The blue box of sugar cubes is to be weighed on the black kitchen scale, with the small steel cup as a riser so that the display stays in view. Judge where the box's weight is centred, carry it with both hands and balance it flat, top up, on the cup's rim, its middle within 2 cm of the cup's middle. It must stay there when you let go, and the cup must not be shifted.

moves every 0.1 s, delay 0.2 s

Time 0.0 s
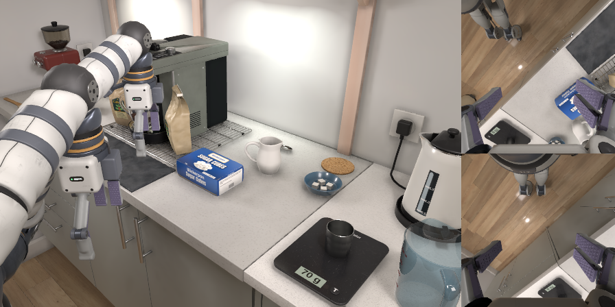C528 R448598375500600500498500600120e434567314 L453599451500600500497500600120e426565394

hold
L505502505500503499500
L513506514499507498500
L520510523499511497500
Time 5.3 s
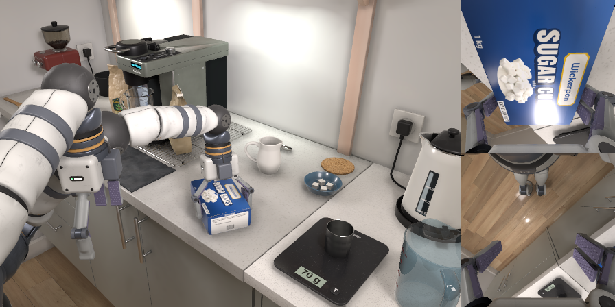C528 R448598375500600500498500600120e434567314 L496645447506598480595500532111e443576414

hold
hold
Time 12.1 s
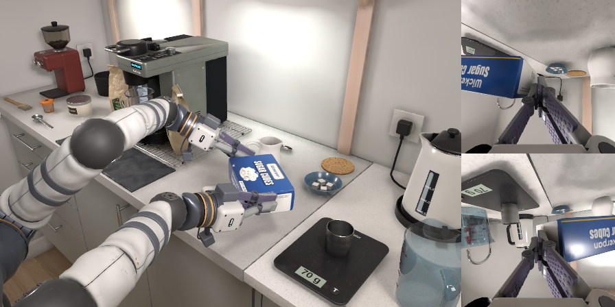C528 R522616414583529548453490587000e452589324 L513616463586550489505514599000e443577406

R528495485502503500500 L546495464499511498500
R528497486502503499500 L544497465499510498500
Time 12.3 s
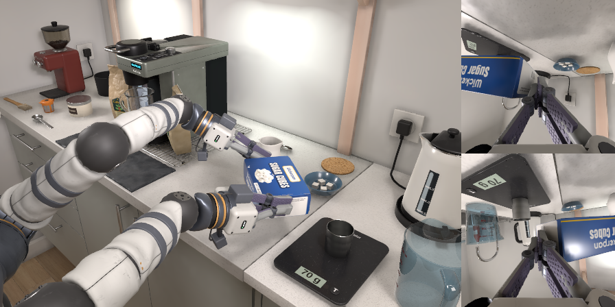C528 R529615409585530543458490590000e452589323 L522614458585551484510514598000e445579406

R526498488502502499500 L541499466499509498500
R525500489502501500500 L537501467499508498500
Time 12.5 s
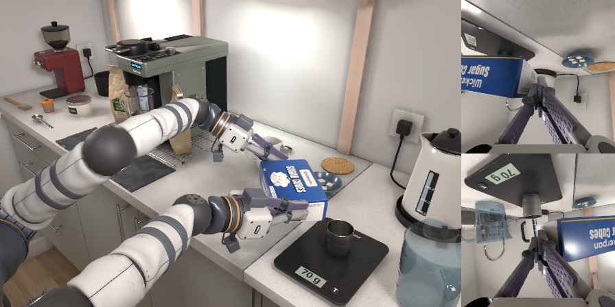C528 R536614404587530539462490592000e453590322 L532614453584551480515514598000e447581408

R524501491502500500500 L533502468499507498500e512517506
R521503494 L529503471500506499500
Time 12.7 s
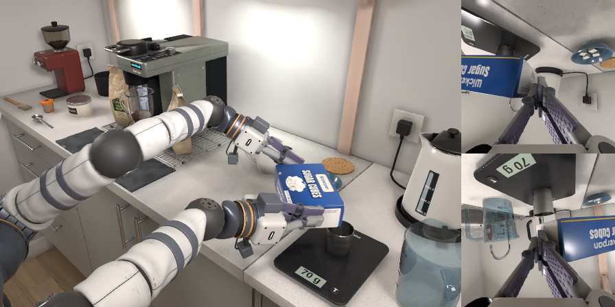C528 R542615399589529536466490593000e454592322 L540614448583551476519514597000e449584410

R517504496502499499500 L525504473500505499500
R513503499 L520503475
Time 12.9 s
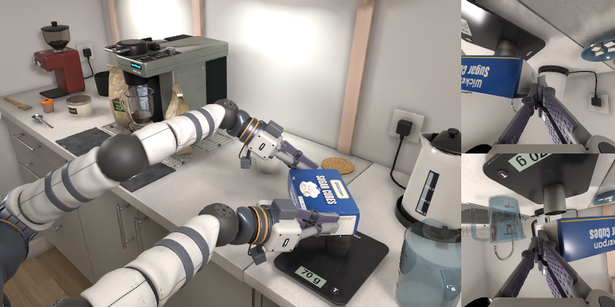C528 R548615395589530534468490594000e455594322 L547615444582550474522514597000e451588411

R509503502 L515503478
R504501506 L508501483
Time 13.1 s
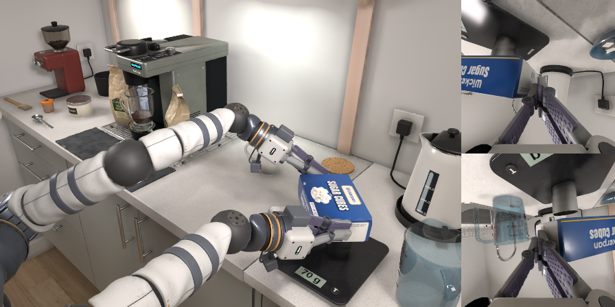C528 R552617392590530533469490595000e456597322 L552616441582551474523514596000e453591413

hold
hold
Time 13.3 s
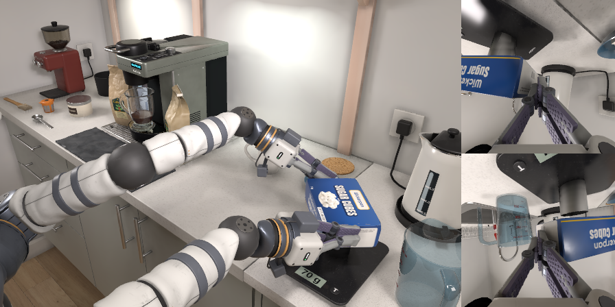C528 R555618389590529532469490595000e457598322 L555617439582551474522514596000e454593413

hold
hold
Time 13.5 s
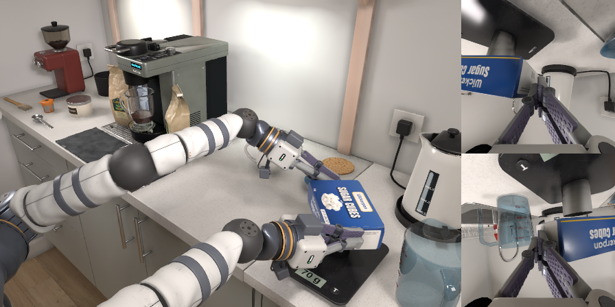C528 R556618389590529532469490595000e457599322 L556618438582550474523514596000e454593413

R496500510 L502501487
R497503510 L502504486
R498505510 L502505486
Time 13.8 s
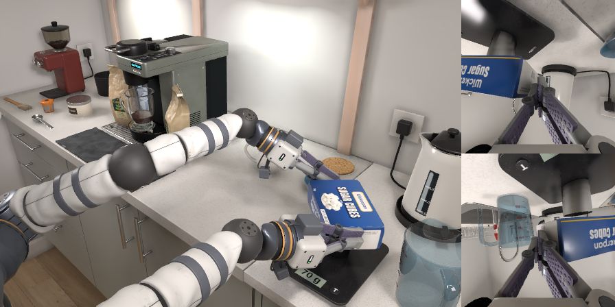C528 R556618389590529532470490595000e457599322 L556618438582550474523514596000e454593413

R497505510 L502504487
R496503511 L501503487
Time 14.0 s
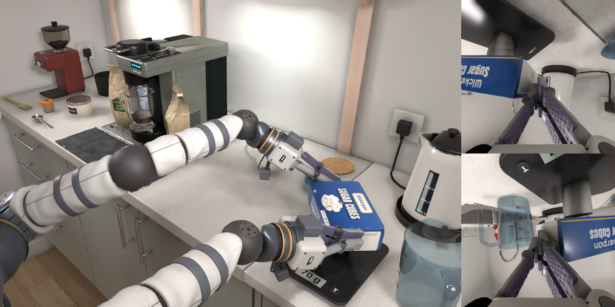C528 R556619389590529532470490595000e457599322 L556619438582550474523514596000e454593413

R496502511 L501502488499504499500
hold
